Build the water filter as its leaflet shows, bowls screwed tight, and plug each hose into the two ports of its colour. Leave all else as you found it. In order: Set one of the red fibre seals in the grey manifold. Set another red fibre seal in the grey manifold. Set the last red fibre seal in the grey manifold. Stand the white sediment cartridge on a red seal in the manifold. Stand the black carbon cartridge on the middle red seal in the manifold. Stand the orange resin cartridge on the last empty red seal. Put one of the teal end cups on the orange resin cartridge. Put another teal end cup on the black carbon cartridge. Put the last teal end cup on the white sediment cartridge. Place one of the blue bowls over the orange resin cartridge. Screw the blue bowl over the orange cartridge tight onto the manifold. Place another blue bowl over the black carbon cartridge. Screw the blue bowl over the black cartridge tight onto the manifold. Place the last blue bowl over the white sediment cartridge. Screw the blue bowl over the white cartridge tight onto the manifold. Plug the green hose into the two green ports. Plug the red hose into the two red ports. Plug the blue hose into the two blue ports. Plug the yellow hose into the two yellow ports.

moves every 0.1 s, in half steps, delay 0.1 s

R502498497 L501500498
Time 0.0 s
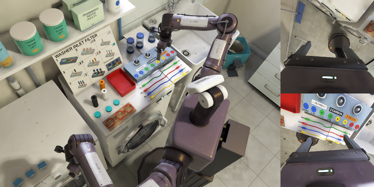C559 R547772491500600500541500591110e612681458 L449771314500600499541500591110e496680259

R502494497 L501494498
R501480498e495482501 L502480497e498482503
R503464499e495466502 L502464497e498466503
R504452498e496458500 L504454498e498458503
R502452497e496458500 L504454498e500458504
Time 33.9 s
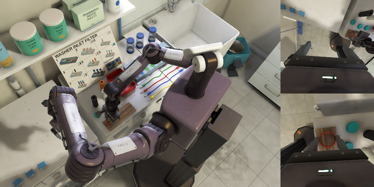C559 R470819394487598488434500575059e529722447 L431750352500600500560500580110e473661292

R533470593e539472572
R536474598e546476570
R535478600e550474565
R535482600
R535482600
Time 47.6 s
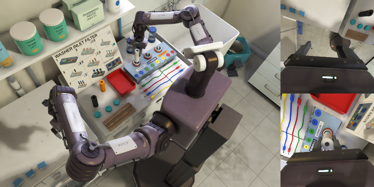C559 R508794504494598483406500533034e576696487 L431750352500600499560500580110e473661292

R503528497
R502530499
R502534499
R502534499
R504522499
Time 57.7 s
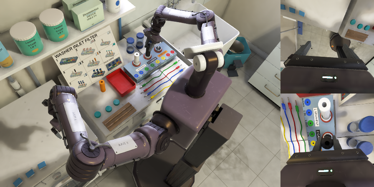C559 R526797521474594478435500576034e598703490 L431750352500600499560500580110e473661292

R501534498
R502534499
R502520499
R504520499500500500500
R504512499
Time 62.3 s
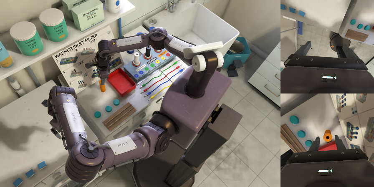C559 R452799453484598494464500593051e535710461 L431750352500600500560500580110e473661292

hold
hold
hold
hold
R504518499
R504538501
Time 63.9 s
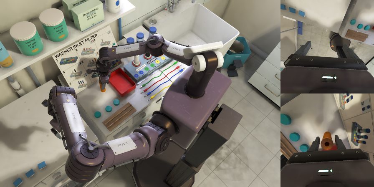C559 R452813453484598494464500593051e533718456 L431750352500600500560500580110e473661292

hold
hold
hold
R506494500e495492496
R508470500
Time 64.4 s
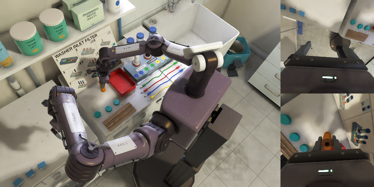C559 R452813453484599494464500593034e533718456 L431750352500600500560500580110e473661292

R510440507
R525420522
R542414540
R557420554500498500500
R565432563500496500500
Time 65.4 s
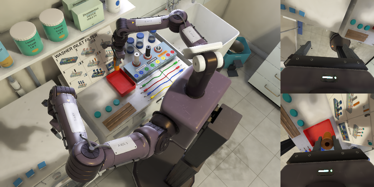C559 R477781478483598493461500592034e559698481 L431750352500600500560500580110e473661292

R578466575500494500500
R576470575500494500500e558476517
R577474577501496498500e549470510
R575476578501496498500e546478507
R575480578500496500500e544486505
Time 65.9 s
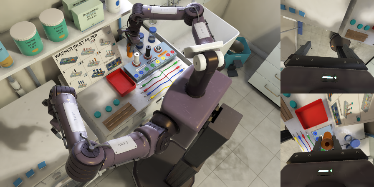C559 R498773499484598492456500590034e579692487 L431750352500600500560500580110e473661292

R572484580500494500500e536498504
R574488580
R577494579500496500500
R577500579500496500500
R579510571500496500500
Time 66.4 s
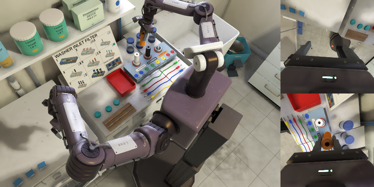C559 R518770522484598491452500588034e591691489 L431750352500600499560500580110e473661292

R581522564502496501500
R585538552502496499500
R584550541
R575562528500498500500
R561570518
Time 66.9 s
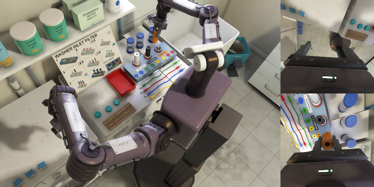C559 R541780537485598491449500586034e599695489 L431750352500600499560500580110e473661292

R537562509
R516546501e492512500
R504522495
hold
R501496496
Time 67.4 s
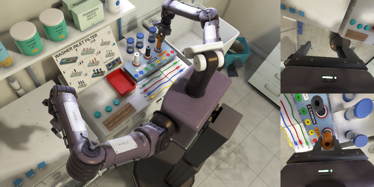C559 R547793539485598491449500586034e602700489 L431750352500600499560501580110e473661292

hold
hold
hold
R499496496
R497496495
hold
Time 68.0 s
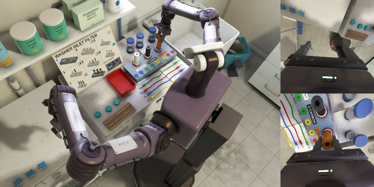C559 R547793539485598491449500586034e602700489 L431750352500600499560501580110e473661292

hold
hold
R501504496
R502512494
R502518494
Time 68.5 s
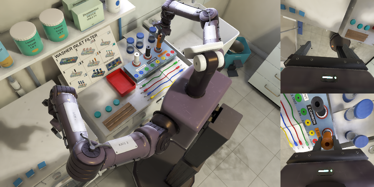C559 R547794539485598491449500586034e602700489 L431750352500600499560501580110e473661292

R501524496
R501528498
R501530496
R501532496
R501534496
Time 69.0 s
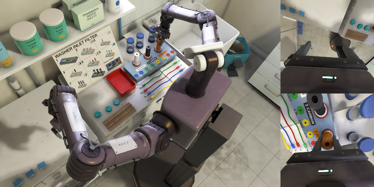C559 R547802539485598491449500586034e600703489 L431750352500600499560500580110e473661292

R502522499
R502520499
R502514499
R502506499
R503504497
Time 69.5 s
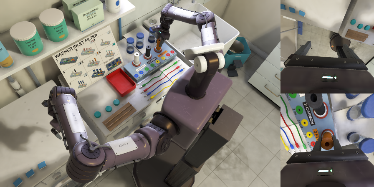C559 R547803539485598491449500586034e598705490 L431750352500600500560500580110e473661293

hold
hold
hold
R503504497500500500517
hold
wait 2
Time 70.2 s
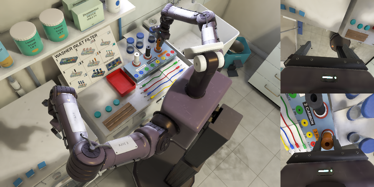C559 R547803539485598491449500586034e599704489 L431750352500600499560500580110e473661292

hold
hold
R502490499
R502468499
R501442496
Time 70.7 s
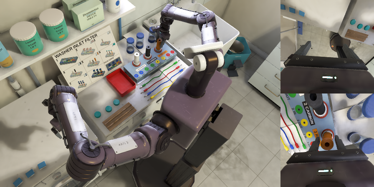C559 R547803539485598491449500586051e600704489 L431750352500600499560500580110e473661292

R490418491
R475408480501498498506
R452428459e492468500
R431460436501500498500
R430488421501500496500
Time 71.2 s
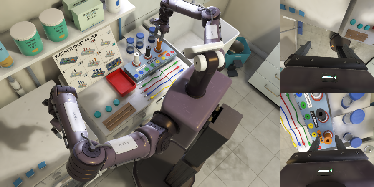C559 R541784535485599491448500586051e603697489 L431750352500600499560501580110e473661292

R437502410501500496500
R447508405503500497500
R454512403503500497500
R459514400501500496500e468498501
R459514398501500496500
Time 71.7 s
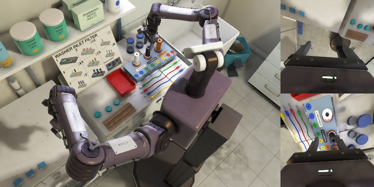C559 R524784511489599494449499586057e599697489 L431750352500600499560500580110e473661292

R459516400503500497500
R458520402503500497500
R458524404501500496500
R455526405501500496500e425506492
R450528408501500496500e415504485
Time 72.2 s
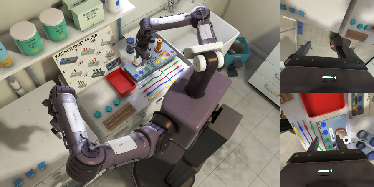C559 R512790484493600496449500586057e587698489 L431750352500600499560500580110e473661292

R447528411501500496500e412516480
R446530413503500497500e410520473
R445530413503500497500
R446532413
R446532415501500498500
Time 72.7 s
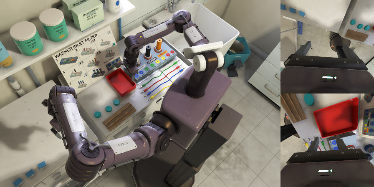C559 R496798459497600499449500586057e563702483 L431750352500600499560500580110e473661292

R446532415502500499500
R448534414502500499500
R453538419501500498500e428528433
R458540429e438526434
R472540454
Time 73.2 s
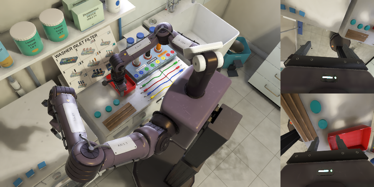C559 R481808435500600500449500586057e541710467 L431750352500600499560500580110e473661292

R488536478
R500522494
R504506501
hold
hold
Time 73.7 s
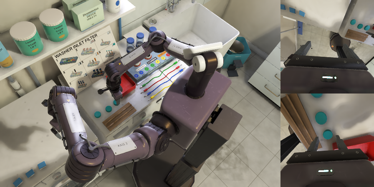C559 R476816429500600500449500586057e536715460 L431750352500600499560500580110e473661292

hold
hold
R504498501
R505498504
hold
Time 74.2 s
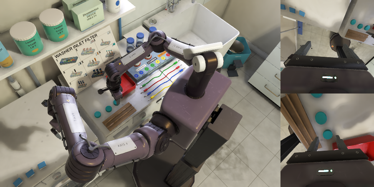C559 R476816429500600500449500586057e536715460 L431750352500600500560500580110e473661292

hold
hold
R504516501
R504534501
R504540501
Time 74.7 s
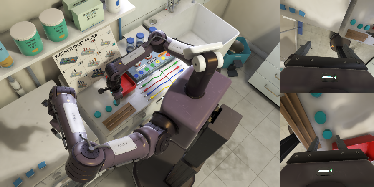C559 R477817429500600500449500586057e536715460 L431750352500600500560500580110e473661292

R504538501
R504534499
R504528499
R504514501
hold
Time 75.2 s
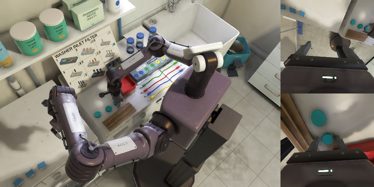C559 R477828429500600500449500586057e535721458 L431750352500600500560500580110e473661292

hold
R502498501500500500473
hold
hold
R504498501
hold
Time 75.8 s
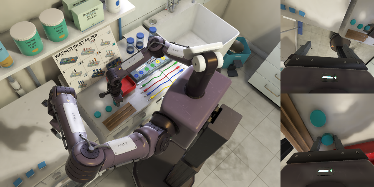C559 R477828429500600500449500586042e535722457 L431750352500600500560500580110e473661292

hold
R504494501
R504470501
R505444504
R512422516e510452528
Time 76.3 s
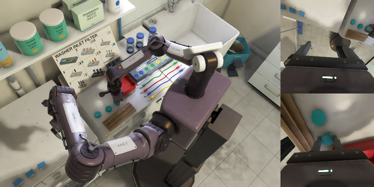C559 R477824430500600500449500586041e536720459 L431750352500600500560500580110e473661292

R519410533e524442540
R530414553
R542430569
R549446579
R552456584
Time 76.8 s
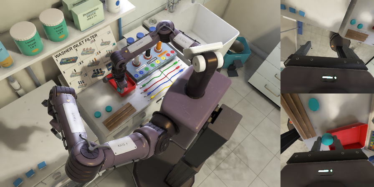C559 R484803443500600500449500586041e545707471 L431750352500600500560500580110e473661292

R556464585e563460542
R559470584e563450535
R561474583e568464533
R562476585
R566480586
